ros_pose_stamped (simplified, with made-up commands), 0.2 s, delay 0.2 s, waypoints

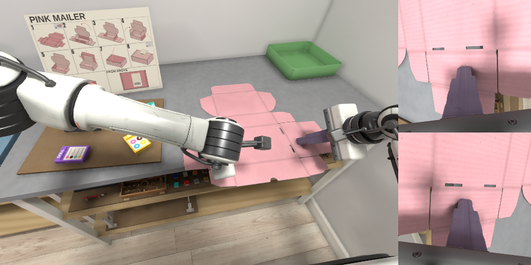R 447 -385 818, 52 8 -85, 86 -5 51, 0. L 446 -105 818, 51 -12 -85, -86 -7 -51, 0. Base. Head -9 49. Camera 147 -11 1258, 65 -10 -75, -15 -99 0
right_pose: {position: {x: 0.4466, y: -0.3852, z: 0.8178}, orientation: {x: 0.689, y: 0.672, z: 0.222, w: 0.157}}
right_gripper: {position: 0.0000}
left_pose: {position: {x: 0.4459, y: -0.1047, z: 0.8180}, orientation: {x: -0.693, y: 0.668, z: -0.236, w: 0.137}}
left_gripper: {position: 0.0000}
base: {forward: 0.0000, left: 0.0000, turn_left: 0.000}
head: {pan: -0.149, tilt: 0.850}

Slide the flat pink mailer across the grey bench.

right_pose: {position: {x: 0.4327, y: -0.3221, z: 0.8418}, orientation: {x: 0.700, y: 0.656, z: 0.273, w: 0.077}}
left_pose: {position: {x: 0.5026, y: -0.0821, z: 0.8433}, orientation: {x: -0.702, y: 0.669, z: -0.237, w: 0.066}}
left_gripper: {position: 0.0001}
base: {forward: -0.0001, left: 0.0000, turn_left: 0.000}
head: {pan: -0.152, tilt: 0.850}
